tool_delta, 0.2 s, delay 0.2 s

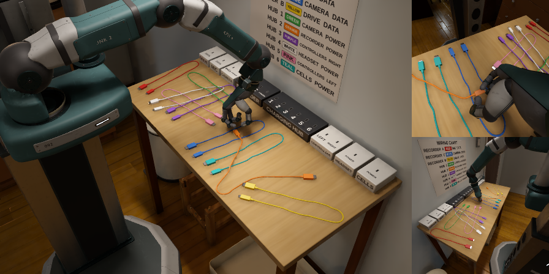R 65 866 962, 21 84 -51, -80 44 40, 10, tips 17 29 106, 18 65 107, 6 43 74. Base. Camera 897, -3 68 73, 100 5 0

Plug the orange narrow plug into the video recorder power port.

R503500501504507534501t500500500i500500500m500500500 B500500500
